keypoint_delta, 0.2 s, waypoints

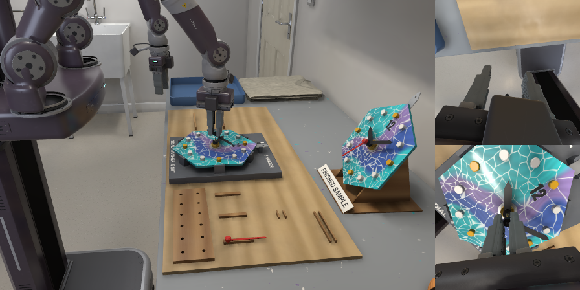R -5 424 918, 0 100 1, 96 0 -26, 12. L -200 400 1229, 0 100 0, -19 0 -98, 51. Base. Camera 530, 0 46 89, 100 0 0

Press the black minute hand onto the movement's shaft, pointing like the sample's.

R500504500511500497489500503 L500500500 B500500500
